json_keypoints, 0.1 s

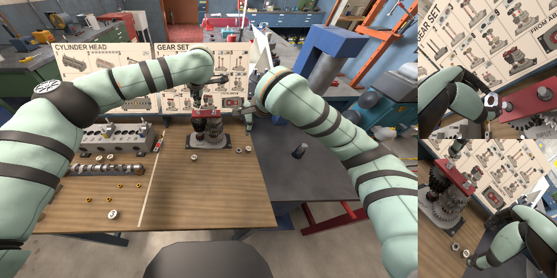R 483 -134 233, 0 0 -100, 100 -1 0, 56, tips 13 5 105, 18 73 106, 4 73 105. L 613 33 233, 0 -1 -100, -94 -34 0, 13, tips 13 -22 104, 13 -57 105, 5 -38 53. Base. Head -1 41. Camera 141 -4 549, 66 -2 -75, -2 -100 0
{"right": {"points": [482.5, -134.6, 352.8, 445.0, -133.9, 232.7, 520.5, -134.5, 232.9], "thumb": [12.5, 5.2, 104.7], "index": [18.0, 73.4, 105.6], "middle": [3.7, 73.3, 105.4]}, "left": {"points": [613.0, 33.5, 352.7, 597.3, 27.2, 232.8, 628.1, 38.5, 232.6], "thumb": [13.1, -21.8, 104.1], "index": [13.2, -56.7, 105.0], "middle": [5.2, -37.7, 53.1]}, "base": [0.0, 0.0, 0.000], "head": [-0.023, 0.720]}

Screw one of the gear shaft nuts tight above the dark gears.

{"right": {"points": [483.3, -133.6, 352.7, 445.3, -133.4, 232.7, 521.0, -134.0, 232.6], "index": [17.9, 73.8, 105.5]}, "left": {"points": [612.3, 27.2, 348.0, 602.9, 22.9, 228.0, 621.7, 29.8, 227.9], "thumb": [14.0, -31.3, 102.0], "index": [13.9, -48.0, 103.2], "middle": [5.2, -37.7, 53.0]}, "base": [0.1, 0.0, 0.000]}
